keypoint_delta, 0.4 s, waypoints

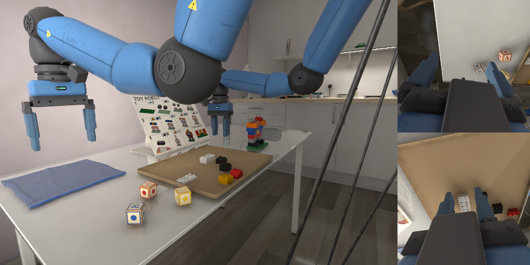R 86 169 879, 1 100 0, 80 -1 -60, 41. L -289 93 453, 0 100 0, 71 0 70, 94. Base. Camera 276, 0 19 98, 100 3 0

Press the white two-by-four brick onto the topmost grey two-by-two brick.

R445550445499501499499501499 L500500500 B500500500
